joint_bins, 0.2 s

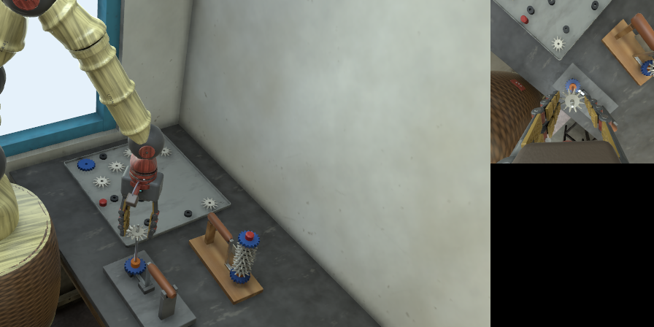R joints 25 6 13 133 0 29 -73, 360 -155 197, -1 0 -100, 74 -67 -1, 53. Torso joints 288. Base. Camera -174 -1085 1295, 53 58 -62, 81 -56 17

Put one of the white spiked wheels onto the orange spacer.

128 140 133 127 128 111 128 85 128 128 128 128
